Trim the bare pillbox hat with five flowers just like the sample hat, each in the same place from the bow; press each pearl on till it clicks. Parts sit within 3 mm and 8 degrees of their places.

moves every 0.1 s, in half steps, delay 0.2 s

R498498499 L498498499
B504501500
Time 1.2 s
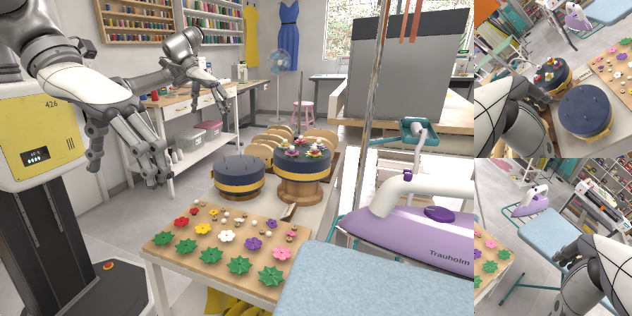C523 R458536334500600500593500462104t509490633i525612635m507613635r489613631e372516291 L473546469500600500407500538104t509510633i525388635m506387635r489387631e431520560

B515504500
L500500500 B529507500
B538510501
B540511501
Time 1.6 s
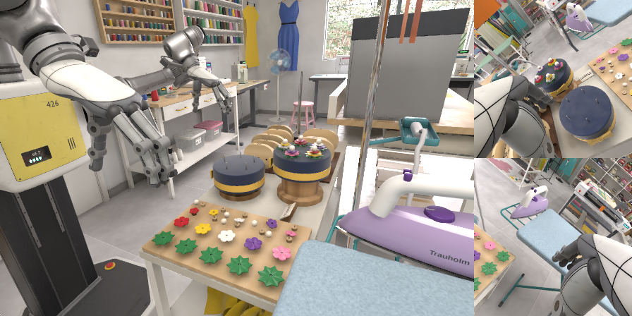C523 R463535333500600500593500462104t509490633i525612635m507613635r489613631e378516290 L477545468500600500407500538104t509510633i525388635m506387635r489387631e437520559

B534509500
B522505500
hold
hold
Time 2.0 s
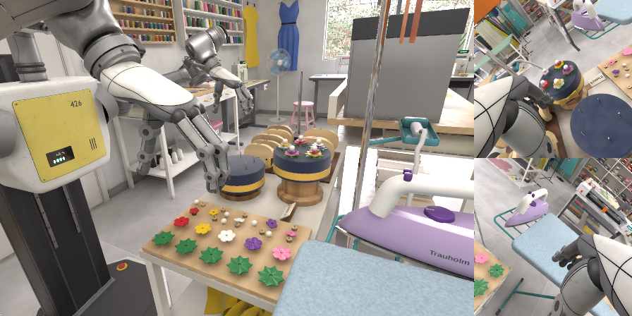C523 R480537331499600500593501463104t509490633i525612635m507613635r489613631e392516288 L494546466499600500407499538104t509510633i525388635m506387635r489387631e451520558

hold
hold
hold
R501500498 L500500500
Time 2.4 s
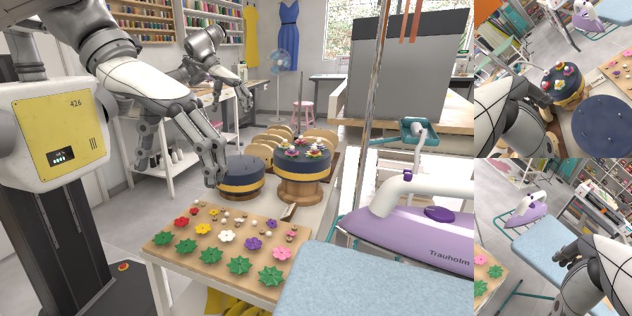C523 R478536331500600500593500463104t509490633i525612635m507613635r489613631e392516288 L492545466500600500407500537104t509510633i525388635m506387635r489387631e451520558

Rr500493501
Rr499465497
Ri501500500r500435471
Rr500443448
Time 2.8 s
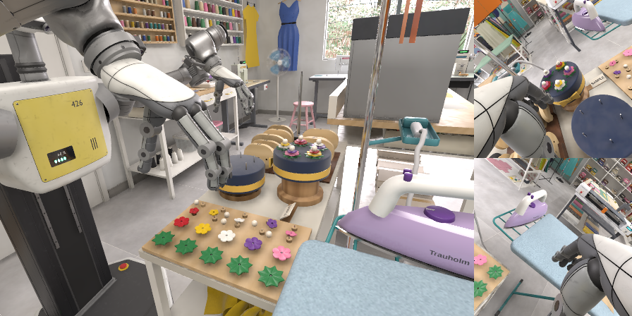C523 R478536331500600500593500463104t509490633i525612635m507613635r488601632e392516288 L492545467500600500407500537104t509510633i525388635m506387635r489387631e451520558

Rr503470447
Rr501494473
Rr501499492
Rr500500495
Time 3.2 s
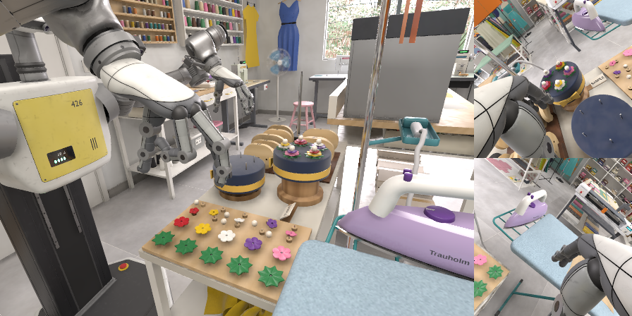C523 R478536331500600500593500463104t509490633i526612635m507613635r489543576e392516288 L492546466500600500407500537104t509510633i525388635m506387635r489387631e451520558

R496498501500498500500t501505501i500496501m500497500 L497498503
R494496505500496500500t501508501i500493501m500493500 L499498512
R490500514500490500500t502511500i500491500m500490500 L498498529
R481510530500484500500t502510500i500490500m500490500 L495498544
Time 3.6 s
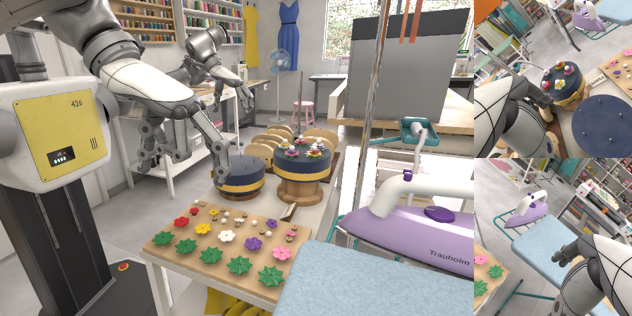C523 R478536331500600500593500464098t509495634i526608636m507610635r489543571e392516288 L492546467500600500407500537104t509510633i525388635m506387635r489387631e450519559

R474520538500482500500t502509500i500490499m500490500 L494498555e422450539
R474524540500484500500t501505500i500490500m500489500 L495498551e430460532
R475528536500486500500t501505500i500496500m500495500 L497498547e455502526
R477530535502486501500t501504500i500496500m500495500 L497500545e484552520
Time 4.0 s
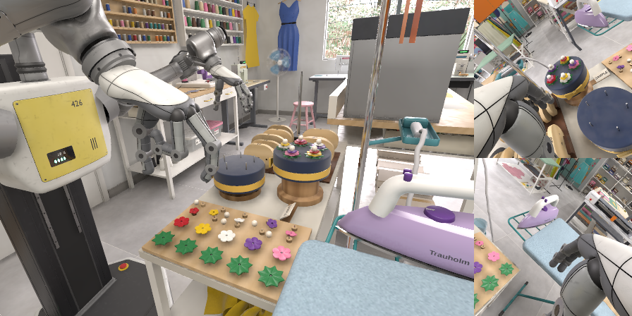C523 R474539338500600499597500475073t511506634i526595635m506596635r489543571e391518287 L492545477500600500407500538104t509510633i525388635m506387635r489387631e435510566

R475536543502484501500t501504500m500497500 L496500557e491590522
R464550558500478500500t500506500i500496500m500496500 L496498578e483602522
R456564572500474500500t500501500i500499500m500499500 L494500598e470604524
R451572575502474501500 L492500606
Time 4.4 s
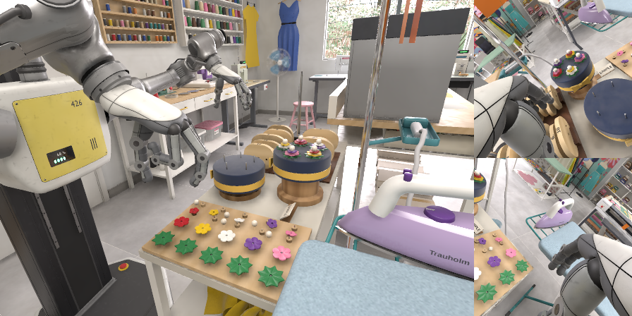C523 R469547347500600500599500486064t512511634i526591635m506591635r489543571e390523286 L492545489500600499407501538104t509510633i525388635m506387635r489387631e431527570

R453574574502476501500t500499500 L494500598
R456578571502476501500 L495500580
R457582567502476501500 L497500560
R459586563502476501500 L496498541
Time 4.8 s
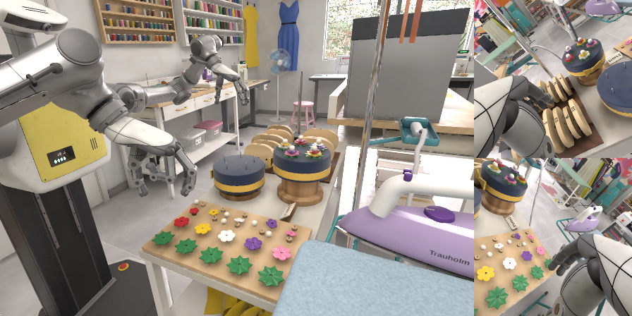C523 R458565364500600500600500506063t512511634i526590635m506591635r489543571e392531287 L491545510500600499407501538104t509510633i525388635m506387635r489387631e424545573

R462588560500478500500 L496498522
R465592556500478500500 L497498510
R470592545500480500500
R476584532502482501500
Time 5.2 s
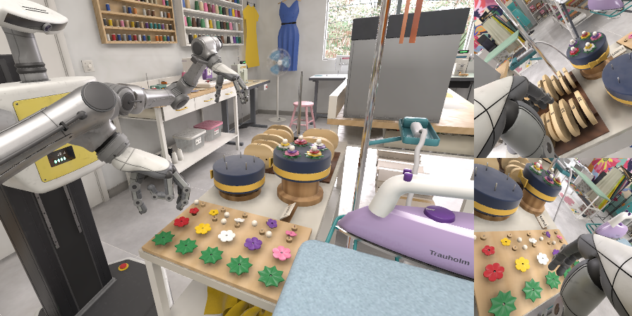C523 R452581375500600499598500520063t512511634i526590635m506591635r489543571e395543289 L490545515500600500407500538104t509510633i525388635m506387635r489387631e422548574

R484570520502488501500
R491552510502492501500
R494534505
R498520501500498500500
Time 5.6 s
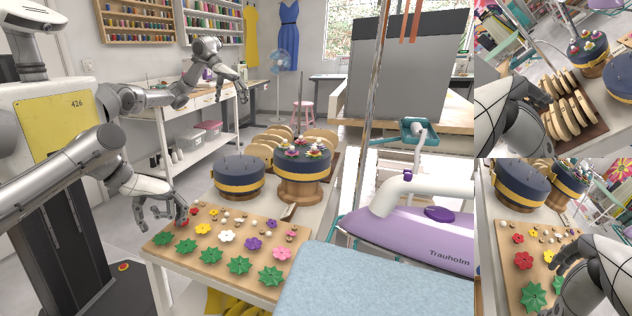C523 R448597380499600500595501530063t512511634i526590635m506591635r489543571e394553291 L490546515500600500407500538104t509510633i525388635m506387635r489387631e422548574

R498510499
hold
hold
hold
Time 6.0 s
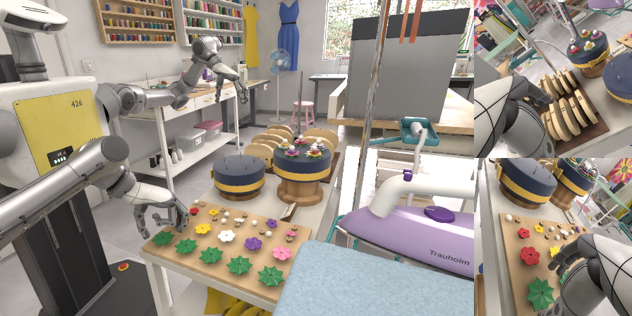C523 R448599380499600500595501530063t512511634i526590635m506591635r489543571e393555291 L490546515500600500407500538104t509510633i525388635m506387635r489387631e422548574

hold
hold
R496496499 L495496496
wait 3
R496508499
R494518500
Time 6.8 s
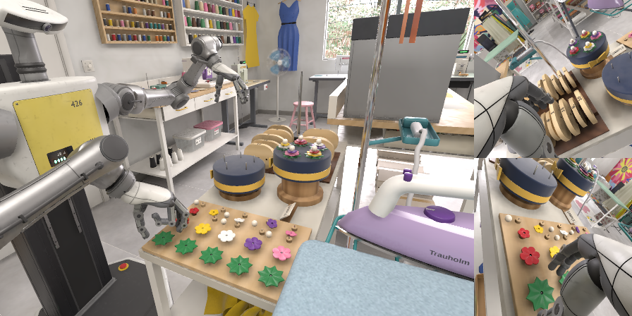C523 R448599380499600500595501530063t512511634i526590635m506591635r489543571e393554291 L490545514500600500407500538104t509510633i525388635m506387635r489387631e422547574

R494524500
R496522501 L496496499
R498516499
R498510499e495516503
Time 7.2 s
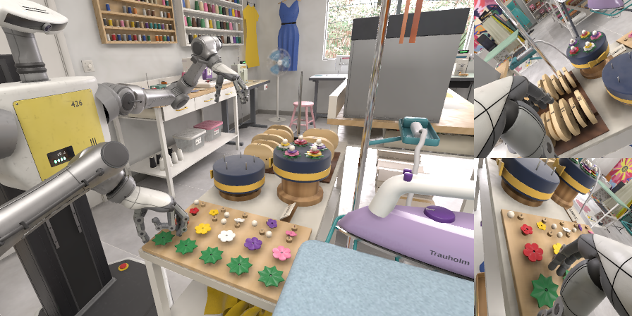C523 R447603380499600500595501530063t512511634i526590635m506591635r489543571e392557291 L490545514500600500407500538104t509510633i525388635m506387635r489387631e422547574

L498498499
R496502499
hold
hold
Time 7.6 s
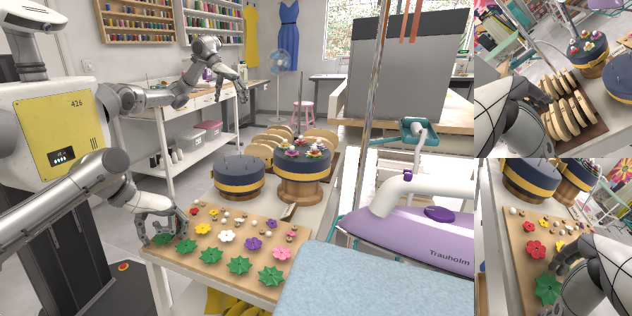C523 R447605380499600500595501530063t512511634i526590635m506591635r489543571e391559291 L490545514500600500407500538104t509510633i525388635m506387635r489387631e422547574

Rt500502500i500498500m500498500
Rt501505500i500495500m500495500
hold
Rt501504500i500495500m500495500
Rt501504500i500495500m500495500
Rt501504500i500495500m500495500
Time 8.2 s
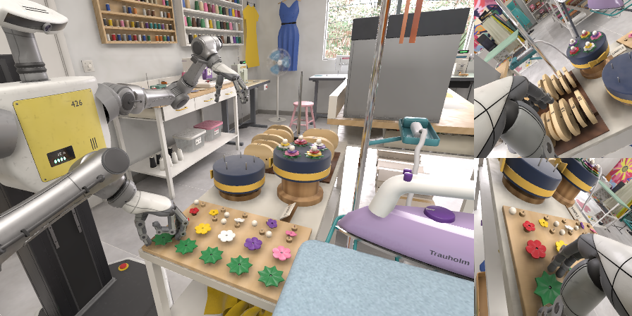C523 R447605380499600500595501530053t513516634i526585635m506586635r489543571e391559291 L490545514500600500407500537104t509510633i525388635m506387635r489387631e422547574

Ri500495500m500495500
Rt500499500i500499500m501500500
Rt500505499i500498499m500498499
Rt501511499i499496499m500497499r500500497
R498496499t501515498i499494499m500494498
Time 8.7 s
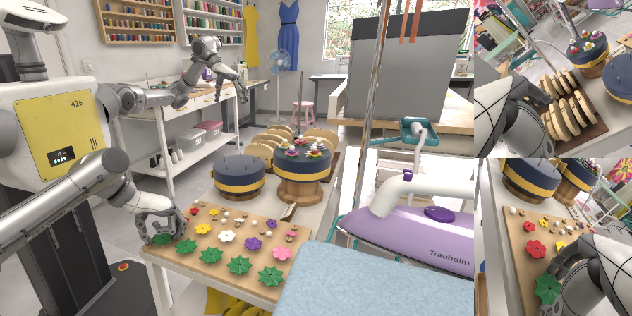C523 R447605380499600500595501530050t513516634i526582636m507582636r489543571e391559291 L490545514500600500407500538104t509510633i525388635m506387635r489387631e422547574

R498488499t501513499r500500497
R500476500t501513498i499492499m500493498r500500497
R506460508t501513498r500500497
R513448520t501513498m500494499r500500497
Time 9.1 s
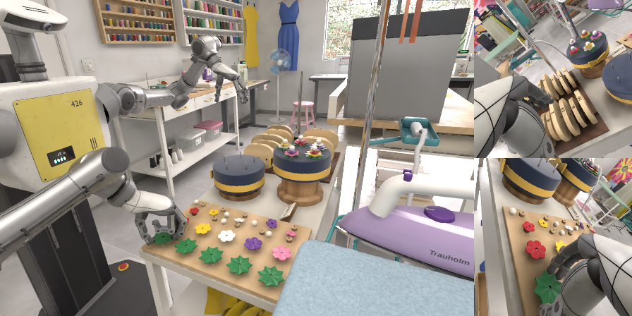C523 R447604380499600500595501530047t513519634i526582635m507581635r489543568e392558291 L490545514500600500407500538104t509510633i525388635m506387635r489387631e422547574

R527440541t501513498r500501497
R541440560t501513498r500501497
R555444577t501513498r500501497
R559450584t501513498r500501498
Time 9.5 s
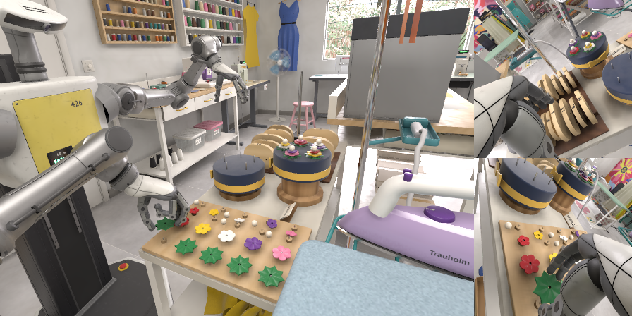C523 R452593386500600500595500530046t513519634i526582635m507581635r489544564e404552297 L490545514500600500407500537104t509510633i525388635m506387635r489387631e422547574

R561454589501500498500t501513498r500501498
R563458590t501513498r500501499e583482585
R563464590t501513498r500501499e575484591
R563466591t500513498e568482593
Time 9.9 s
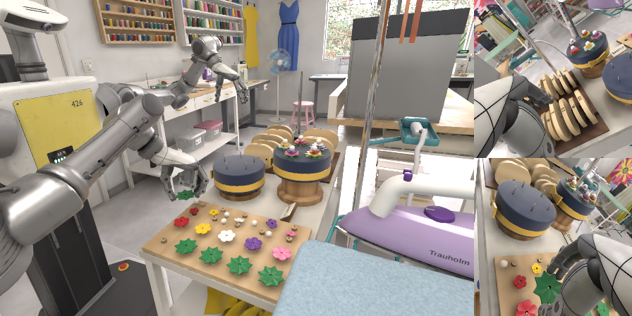C523 R464583404499600500595501530046t513519634i526582635m507581635r489545561e423547315 L490545514500600500407500537104t509510633i525388635m506387635r489387631e422547574

R565470592t500513498e562478595
R565474590t500513498e553478595
R557480582t500513498e542482585
R549486569t500513498e531486572
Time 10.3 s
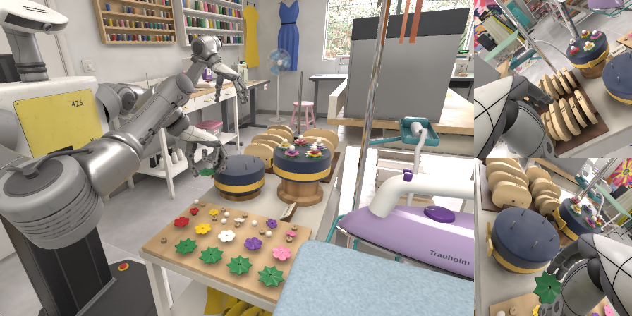C523 R477577423499600499595501530046t513519634i526582635m507581635r489546560e436542334 L490545514500600500407500537104t509510633i525388635m506387635r489387631e422547574

R535494550t500513498e521494556
R524502532t500513498e512502537
R512506516t500513498e505506518
R503506503t500513498e500510506
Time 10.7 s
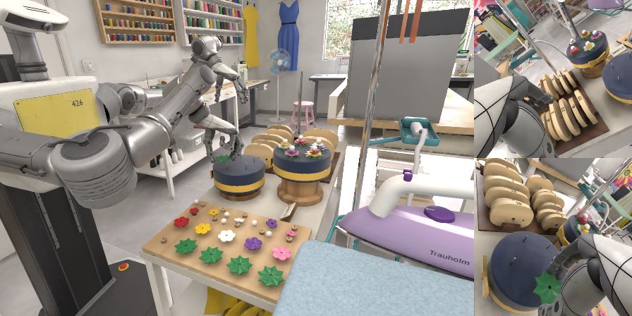C523 R487575437499600499595501530046t513519634i526582635m507581635r489546560e441540346 L490545515500600500407500537104t509510633i525388635m506387635r489387631e422547574

R499504498t500513498
Rt500513498
Rt500513498
Rt500513498
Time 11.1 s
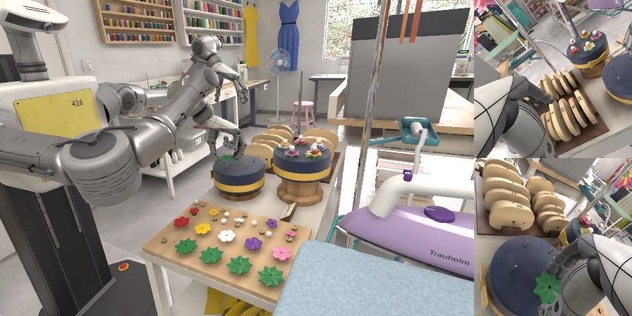C523 R488576438500600500595500530046t513519634i526582635m507581635r489546560e441541347 L490545514500600500407500537104t509510633i525388635m506387635r489387631e422547574

Rt500513498
R494500498500498500500t500513498
R494504498500496500500t500513498
R494506498500496500500t500513498
R496508499t500513498
R496508499t500513498
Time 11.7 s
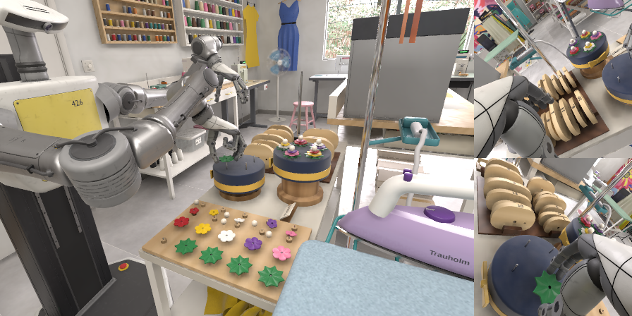C523 R487577438500600500595500532046t513519634i526582635m507581635r489546560e441542346 L490545514500600500407500537104t509510633i525388635m506387635r489387631e422547574

R498508499t500513498
R498508499t500513498
R497510497t500513498
R497510497t500513498i500493499
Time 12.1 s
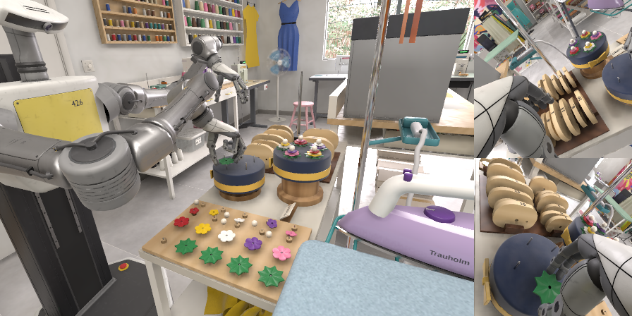C523 R487579438500600500595500532046t513519634i526582635m507581635r489546560e440543346 L490545514500600500407500537104t509510633i525388635m506387635r489387631e422547574

R498508499t500513498
R498508499t500513498
R498508499t500513498
R496508499t500513498
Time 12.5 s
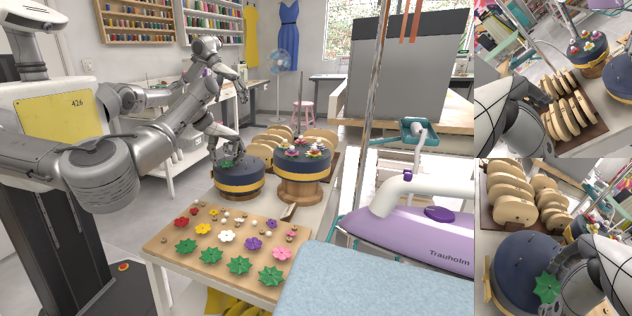C523 R487582438500600500595500532046t513519634i527581635m507581635r489546560e440544346 L490545514500600500407500538104t509510633i525388635m506387635r489387631e422547574

R496508499t500513498
Rt500513498
R498500499t500513498
Rt500513498
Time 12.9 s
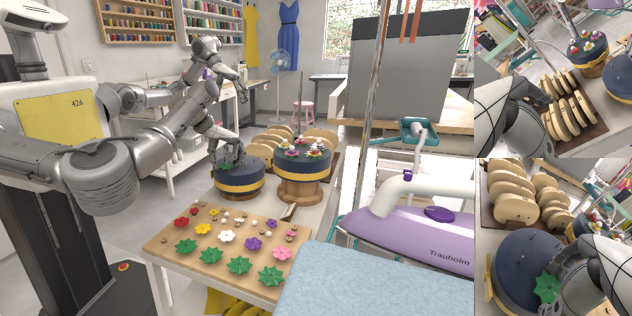C523 R487584438500600500595500532046t513519634i527581635m507581635r489546560e440545346 L490545514500600500407500538104t509510633i525388635m506387635r489387631e422547574

Rt500513498
Rt500510498i499495499m500496499
Rt500503500i500498500m500498500
Rt500499500i500501500m500501500
hold
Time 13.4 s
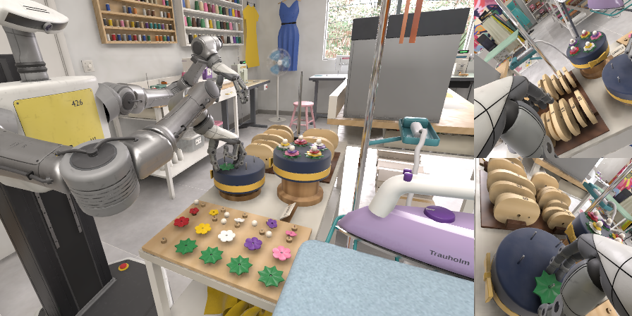C523 R487584438500600500595500532047t513518634i526582635m507581635r489546560e440545346 L490545514500600500407500537104t509510633i525388635m506387635r489387631e422547574

Ri500501500m500501500
Rt500499500i500501500m500501500
Rt500497500i500503500m500503500
Rt499493500i500507500m500507500r500499503
Rt499495500i499506500m500507500r500498506
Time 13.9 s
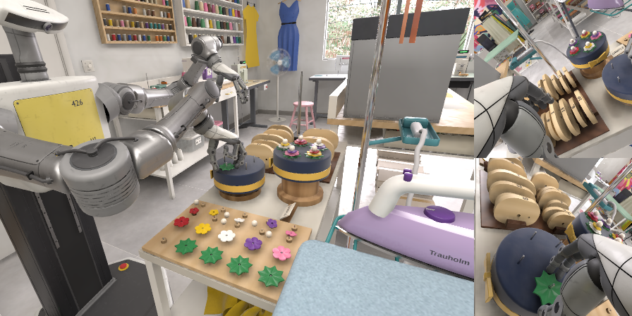C523 R487584438500600500595500532051t513517634i527583635m507583635r489546560e440545346 L490545514500600500407500537104t509510633i525388635m506387635r489387631e422547574

Ri499504500r500498508
Rr500498507
Rr500499505
hold
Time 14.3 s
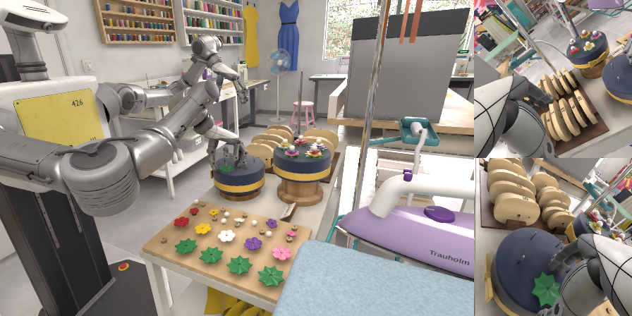C523 R487584438500600500595500532063t512511634i526590635m507590635r489544567e440545346 L490545514500600500407500538104t509510633i525388635m506387635r489387631e422547574

R496488499
R495478494
R488476476
R481484453500502500500
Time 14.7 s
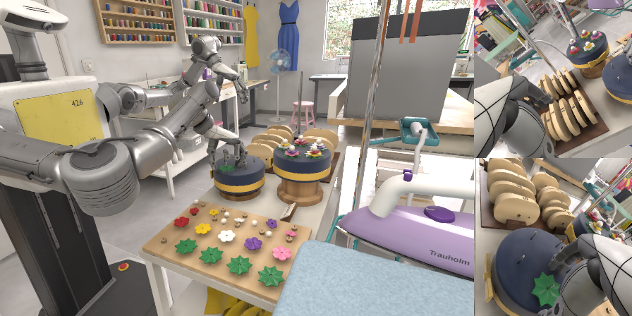C523 R487582438500600500595500532063t512511634i526590635m507590635r489543571e440544345 L490545514500600500407500538104t509510633i525388635m506387635r489387631e422547574

R473492428500504500500e476508441
R466498411500506500500e464514423
R460504401e455516414
R460508396500504500500e446514409
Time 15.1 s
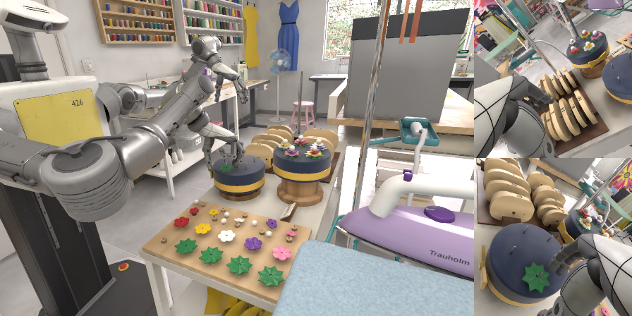C523 R484580427500600500595500531063t512511634i526590635m507590635r489543571e435545333 L490545514500600500407500538104t509510633i525388635m506387635r489387631e422547574

R458512394499504502500e439516411
R458516394499504502500
R458522394499504502500
R458524394499504502500
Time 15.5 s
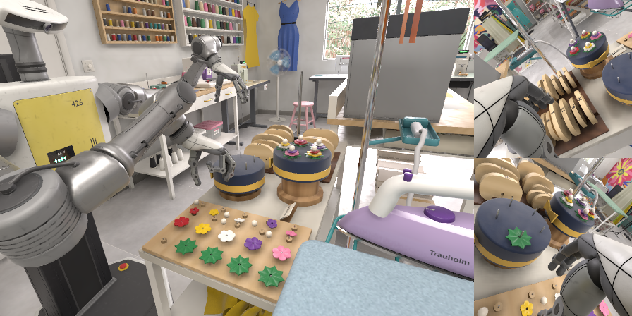C523 R476582406501600500596499528063t512511634i526590635m507590635r489543571e423548314 L490545514500600500407500538104t509510633i525388635m506387635r489387631e422547574

R460530396499506502500
R460536401
R466542417499504502500
R474544434
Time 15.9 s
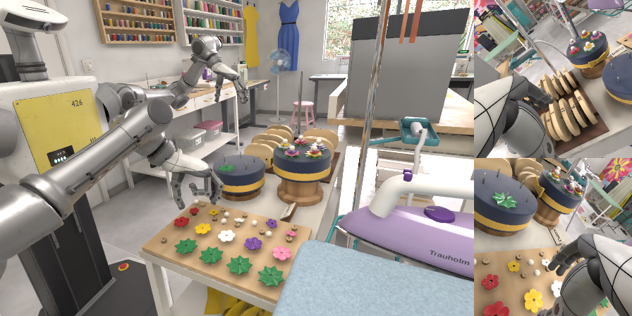C523 R467589382500600500597500524063t512511634i526590635m507590635r489543571e405550297 L490545514500600500407500538104t509510633i525388635m506387635r489387631e422547574

R483540458500504500500e456524481
R490534478
R494524492
R497514497
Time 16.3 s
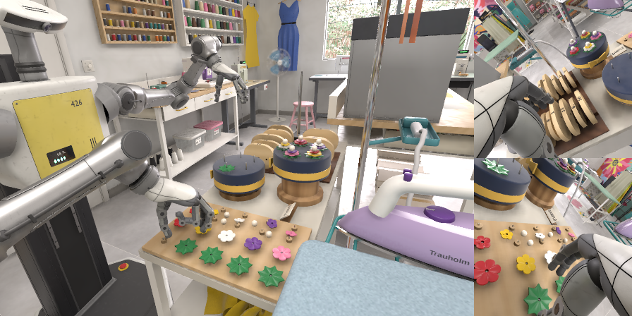C523 R464597372500600500598500522063t512511634i526590635m507590635r489543571e394554292 L490545514500600500407500537104t509510633i525388635m506387635r489387631e422547574

hold
hold
hold
R498508499
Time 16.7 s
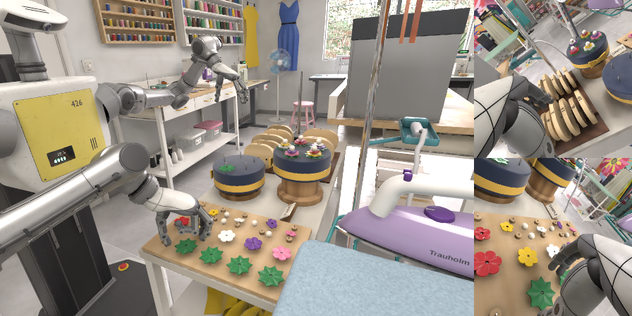C523 R464599372500600500598500522063t512511634i526590635m507590635r489543571e394555291 L490545514500600500407500538104t509510633i525388635m506387635r489387631e422547574

R498518501
R496524501
R496522499
R498516499
R498510499
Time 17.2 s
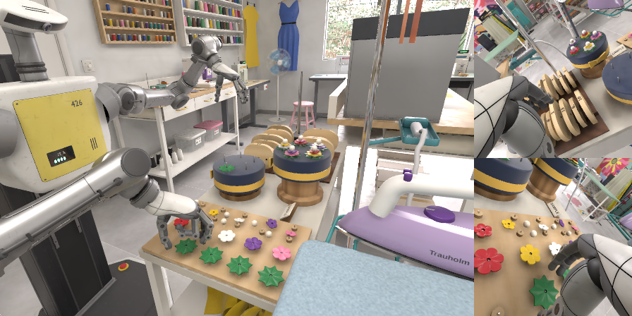C523 R463603372500600500598500522063t512511634i526590635m507590635r489543571e393557292 L490545514500600500407500538104t509510633i525388635m506387635r489387631e422547574

R498504499
hold
hold
Rt501503500i500496500m500497500
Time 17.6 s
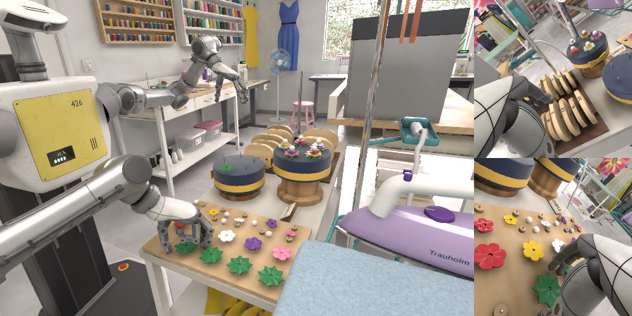C523 R464605372500600500598500522063t512511634i526590635m507590635r489543571e393558292 L490545514500600500407500538104t509510633i525388635m506387635r489387631e422547574

Rt501505500i500495500m500495500
Ri500495500m500495500
Rt501504500i500495500m500495500
Rt501504500i500495500m500495500
Rt501504500i500495500m500495500
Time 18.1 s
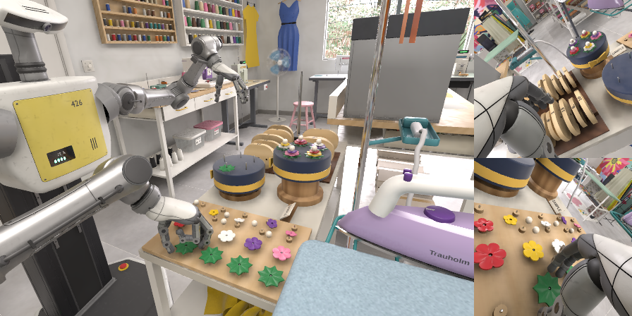C523 R464605372500600500598500522053t513516634i526584635m507585635r489543571e393558292 L490545514500600500407500538104t509510633i525388635m506387635r489387631e422547574

Rt500499500i500495500m500499500
Rt500502500i500499500m500499500
Rt500508499i500498499m500497499r500500499
Rt501513498i499496499m500494498r500500497
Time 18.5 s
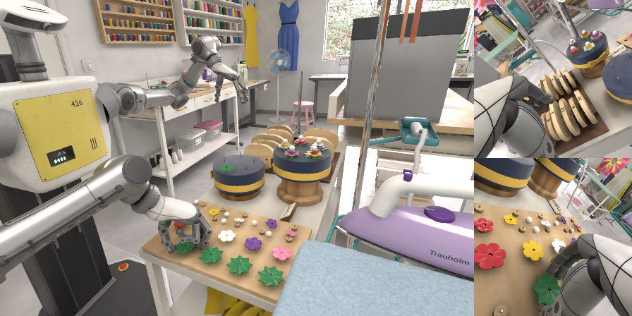C523 R464605372500600500598500522050t513516634i526580636m507583636r489543571e393558292 L490545514500600500407500537104t509510633i525388635m506387635r489387631e422547574

R498494499t501514498i499495499m500494498
R498484499t501514498i499493499m500493498r500500497
R499470502t501513498r500500497
R502454509500504500500t501513498r500500497
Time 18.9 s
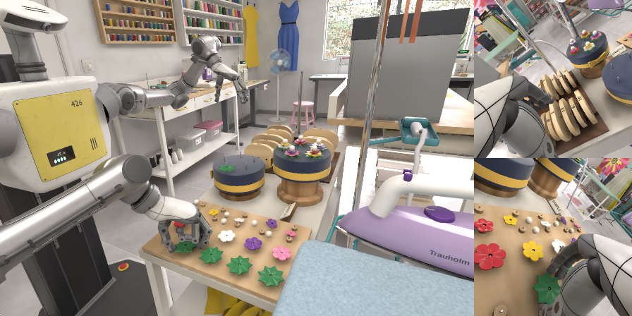C523 R464604372500600500598500522047t513518634i526581635m507582635r489543568e393557292 L490545514500600500407500538104t509510633i525388635m506387635r489387631e422547574

R505442526500508500500t501513498r500501497
R511438549500510500500t501513498r500501497
R518440572500510500500t501513498r500501497
R523444586500512500500t501513498r500501497e598480571
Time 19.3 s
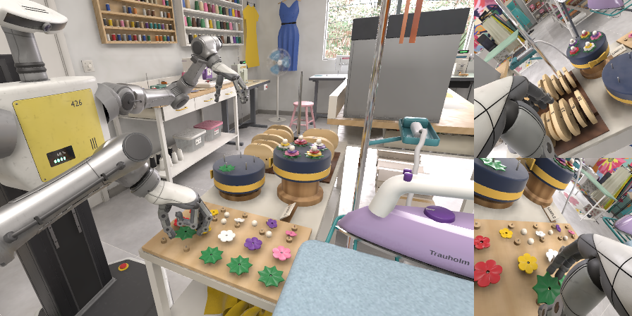C523 R465593378500600501598500518047t513518634i526580635m507582635r489544564e401552295 L490545514500600500407500537104t509510633i525388635m506387635r489387631e422547574

R525450593498512499500t500513498e600484584
R524456597498512499500t500513498r500501499
R523462599500512500500t500513498r500502499
R525466599500512500500t500513498
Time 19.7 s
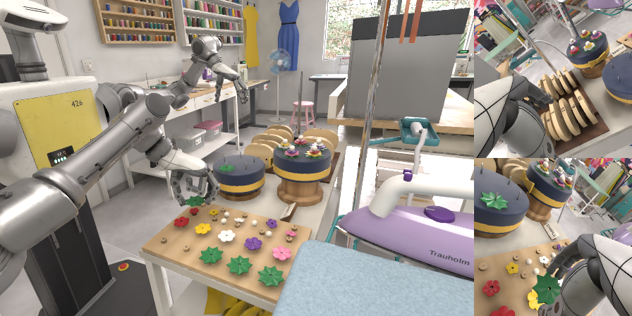C523 R470583396500600500600500509047t513518634i526580635m507582635r489545561e420548311 L490545514500600500407500537104t509510633i525388635m506387635r489387631e422547574

R527468600500512500500t500513498e573480607
R526472602501512498500t500513498
R524476603501512498500t500513498e556462606
R524478603501512498500t500513498m500493499e549444608
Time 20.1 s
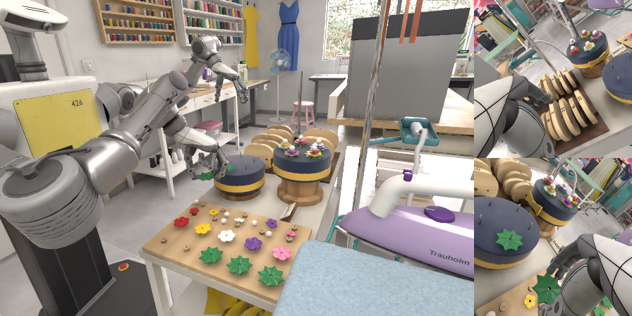C523 R476577417499600500600501500047t513518634i526580635m507582635r489547560e435543332 L490545514500600500407500537104t509510633i525388635m506387635r489387631e422547574

R526480604501514498500t500513498e542434606
R526486604501514498500t500513498e534422610
R524492597501512498500t500513498e525432607
R521496583501512498500t500513498
